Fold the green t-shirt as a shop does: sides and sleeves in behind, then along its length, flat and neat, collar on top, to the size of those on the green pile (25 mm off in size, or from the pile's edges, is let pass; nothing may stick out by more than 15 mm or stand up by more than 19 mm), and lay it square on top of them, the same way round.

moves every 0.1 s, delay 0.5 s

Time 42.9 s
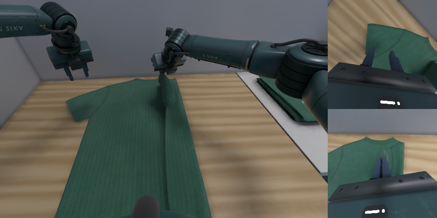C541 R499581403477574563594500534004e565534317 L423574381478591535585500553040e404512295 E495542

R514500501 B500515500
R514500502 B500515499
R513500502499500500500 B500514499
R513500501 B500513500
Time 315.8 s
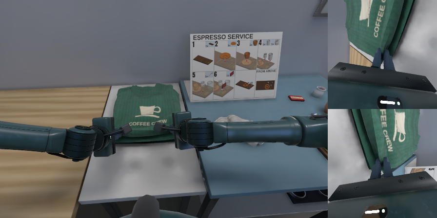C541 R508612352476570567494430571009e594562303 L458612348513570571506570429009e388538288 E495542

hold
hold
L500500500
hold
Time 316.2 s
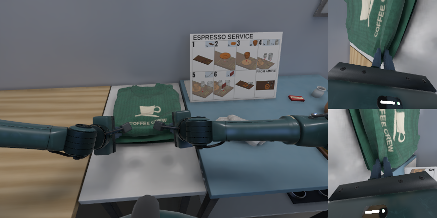C541 R508612353476570567494430571009e593562303 L458612349513570570506570429009e388538289 E495542

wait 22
R500500501501500501505 L500500501501500500505
Le501498502
R500500501500500500512 L500499501500500500510
R500499503500500500500 L500497502
R500497504500500500511 L499497503500500500511
R500496504 L499496504
R500495504500500500512 L500496504500500500511
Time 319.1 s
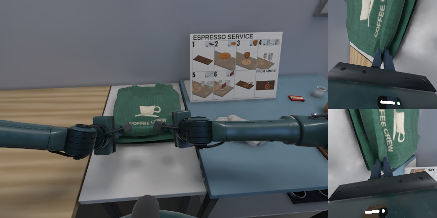C541 R508612353475569568494429570012e594562303 L458612349513569571506571430015e388539289 E495542

R499495503 L500496504
R499496503 L500496504
R500498501 L500497501
R500499498 L501499498
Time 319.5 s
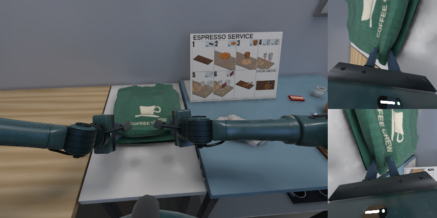C541 R508612354475569568494429570032e594562303 L458611350513569571506571430033e388537289 E495542

R500499496 L500499496
R500499496 L500499495
R501500493 L501500492499500500500
R502500488498500500500 L502500489498500500500
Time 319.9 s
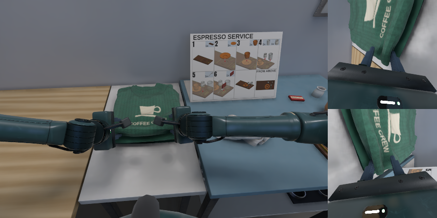C541 R508610356475569568494429570044e593561304 L458609352513569571506571430044e388536289 E495542

R502500486 L501500486498500500500
R502500486498500500500 L501499486498500500500
R502500486497500500500e503497499 L501500486498500500500
R501500486497500500500e502496500 L501500487498500500500
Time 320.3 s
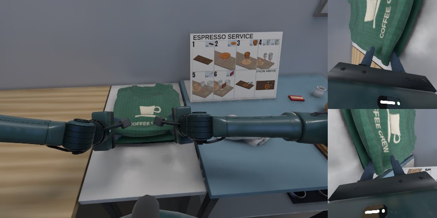C541 R507609354475569568494429570044e594561304 L458609350513569571506571430044e388536289 E495542

R501500487498500499500 L502500486497500500500
R501498487498500499497 L502498487497500500497e499495499
R501491491498500500500 L501491492e498491498
R501483496499500500497 L500484495499500500500e496486496
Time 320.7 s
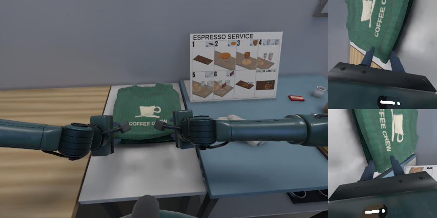C541 R508609348475571565494431573044e596561302 L459609344513571569506569427044e387536287 E495542

R500480498499500500500 L500480497499500500500
R500481498 L500482498498500500500
R500488499499500500500 L500489499
R500496500
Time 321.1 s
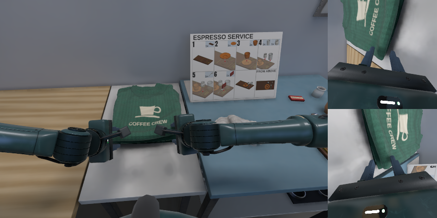C541 R509608342475574563493434575041e596559302 L459608338513574566506566425041e386534286 E495542

hold
hold
R499499510500501499495 L499498510500500500494
R498497520500501499489 L498496520500500501488
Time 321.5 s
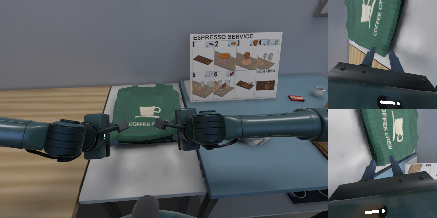C541 R509601341475574562494435576040e597556303 L459601337513575565506565424041e385529285 E495542

R498496524500501499500 L497496524
R499496523500500499495 L497496523500500501493e505493504
R498496523500500498500 L497496523e507493505
R498496525500501498495 L497497524500500501496e506495505
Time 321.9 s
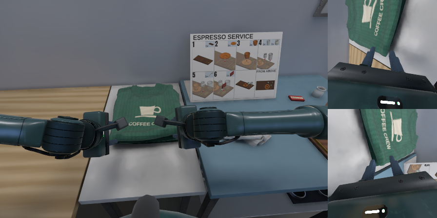C541 R509600341476575561494435576040e596555304 L459600337513575564506564424041e385528285 E495542

R498499530 L496499529500501501500e508498507
R498501535501500500495 L496501535501502500495e510500509
R498503538501500500500 L495503538501502500500e510500509
R498503538501500500496 L495503538500501501495e513501511
